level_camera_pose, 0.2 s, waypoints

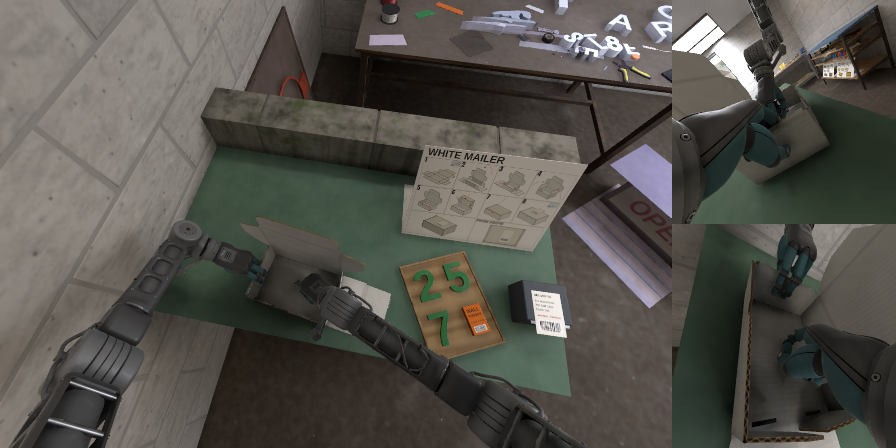R -66 865 151, 2 100 -2, -68 3 74, 0, tips 33 78 94, 29 110 121, 5 40 64, -10 38 59. L -241 835 207, 36 93 -10, -89 37 27, 5, tips 18 -50 120, 28 -70 127, 7 -70 126, -10 -43 54. Base. Head -5 66. Camera 1738, 0 91 41, 100 0 0
R484716288502600498432503574000t500500500i500500500m500500500r500500500 L440709302536593490411537527005t500500500i500500500m500500500r500500500 B500500500 E500500

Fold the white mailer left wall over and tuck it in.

R485719286506600495432508573000i502497502 L442713300536593490411537528000t499502500i495513497m499507498r500502505
